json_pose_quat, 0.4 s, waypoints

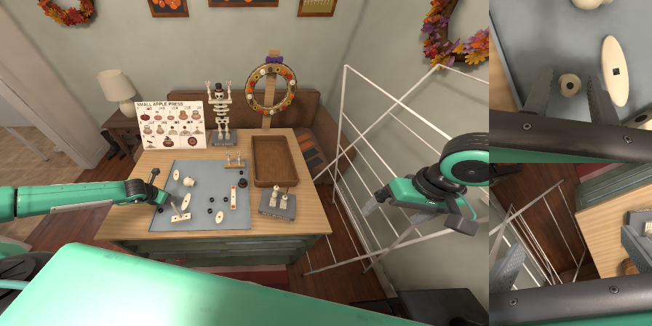R 388 -323 345, 0 0 -100, 0 100 0, 110. L 477 447 58, 45 -12 -88, -26 -97 0, 39. Base. Head 11 47. Camera 132 16 747, 67 13 -73, 19 -98 0
{"right": {"position": [0.388, -0.323, 0.345], "rotation": [0.001, 0.000, -1.000, -0.001], "gripper": 0.110}, "left": {"position": [0.477, 0.447, 0.058], "rotation": [0.032, 0.962, -0.126, 0.239], "gripper": 0.039}, "base": [0.000, 0.000, 0.000], "head": [0.188, 0.820]}

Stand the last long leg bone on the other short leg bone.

{"right": {"position": [0.389, -0.323, 0.345]}, "left": {"position": [0.477, 0.448, 0.058], "gripper": 0.007}, "head": [0.187, 0.820]}
